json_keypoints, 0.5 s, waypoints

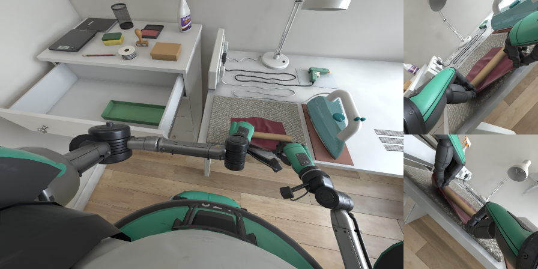R 371 -234 28, 43 12 -89, 86 25 45, 0, tips 12 43 125, 21 47 124, 3 55 127, -13 47 122, -28 49 110. L 389 -91 58, 21 -4 -98, -94 27 -21, 0, tips 14 -44 125, 21 -52 126, 2 -47 125, -13 -47 121, -28 -49 110. Base. Camera 125 13 534, 48 10 -87, 17 -99 -2
{"right": {"points": [319.2, -249.2, 135.3, 362.1, -236.9, 23.5, 379.3, -231.9, 32.4], "thumb": [12.3, 42.7, 124.9], "index": [21.2, 46.8, 124.4], "middle": [3.5, 54.6, 126.8], "ring": [-12.8, 47.4, 121.8], "little": [-27.7, 48.7, 109.5]}, "left": {"points": [363.8, -86.6, 175.0, 379.7, -88.6, 55.6, 398.5, -94.1, 59.9], "thumb": [14.3, -43.8, 125.0], "index": [20.9, -51.7, 126.0], "middle": [2.3, -46.7, 125.2], "ring": [-12.9, -46.7, 121.2], "little": [-27.6, -48.6, 109.5]}, "base": [0.0, 0.0, 0.000]}

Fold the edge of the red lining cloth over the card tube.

{"right": {"points": [339.0, -246.4, 154.7, 367.9, -238.1, 38.1, 386.0, -232.8, 44.7], "thumb": [18.3, 76.7, 109.9], "index": [19.2, 30.8, 116.4], "middle": [4.6, 41.1, 120.9], "ring": [-12.8, 47.1, 121.7], "little": [-27.6, 48.6, 109.5]}, "left": {"points": [363.9, -86.8, 175.0, 379.8, -88.8, 55.6, 398.5, -94.2, 59.9], "thumb": [19.1, -75.3, 109.5], "index": [19.2, -31.3, 116.9], "middle": [4.6, -38.9, 121.0], "ring": [-12.9, -46.5, 121.1]}}
